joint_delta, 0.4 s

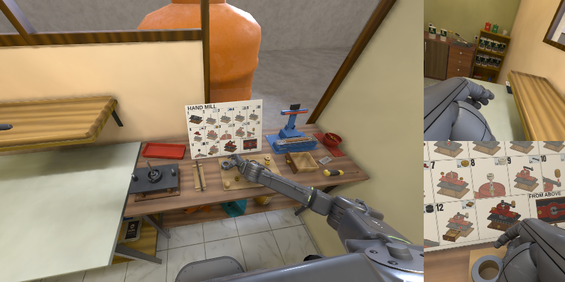R joints 26 44 -56 98 3 -38 112, 552 -157 53, 32 59 -74, 88 -48 0, 43, tips 12 1 105, 12 77 106, 6 36 62, -8 33 56, -18 33 50. L joints 13 142 -4 142 -111 78 6, 398 420 482, 79 25 -56, 30 -95 0, 81, tips 13 10 103, 18 -89 104, 3 -89 105, -11 -90 102, -24 -88 86. Torso joints 777. Base. Head -9 46. Camera 132 -12 668, 69 -10 -72, -15 -99 0

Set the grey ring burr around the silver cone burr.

R494476502452483529499499t500500500i500500500m500500499r500500499l500500500 L501500500501500500500500 B500500500
